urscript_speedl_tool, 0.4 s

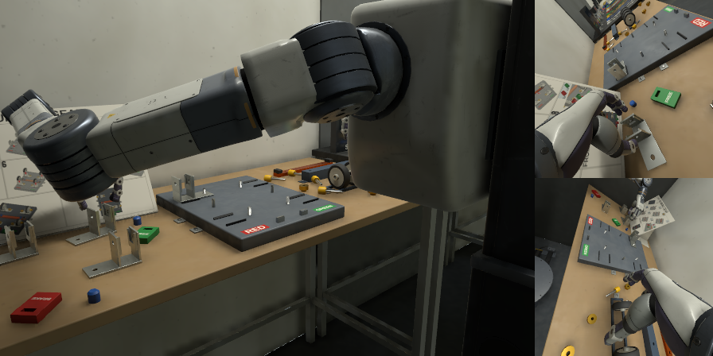R 268 172 1097, 0 100 1, -98 0 -18, 96, tips 15 -12 123, 24 105 124, 6 106 125, -10 40 66, -21 39 60. L -372 266 856, 0 100 0, -64 0 -77, 56, tips 15 -11 124, 23 -82 125, 6 -83 126, -10 -41 66, -22 -39 60. Base. Camera 1164, -1 25 97, 100 2 0

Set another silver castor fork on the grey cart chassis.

speedl(in_tool([0.000, 0.000, 0.000, 0.00, 0.00, 0.00]), a=5) # right
rq_move(0) # right
set_thumb([0.000, 0.000, 0.000]) # right
set_index([0.000, 0.000, 0.000]) # right
set_middle([0.000, 0.000, 0.000]) # right
set_ring([0.000, 0.000, 0.000]) # right
set_little([0.000, 0.000, 0.000]) # right
speedl(in_tool([0.000, 0.000, 0.040, 0.00, 0.00, 0.00]), a=5) # left
rq_move(105) # left
set_thumb([0.000, 0.000, 0.000]) # left
set_index([0.000, 0.000, 0.000]) # left
set_middle([0.000, 0.000, 0.000]) # left
set_ring([0.000, 0.000, 0.000]) # left
set_little([0.000, 0.000, 0.000]) # left
set_base([0.000, 0.000, 0.000])
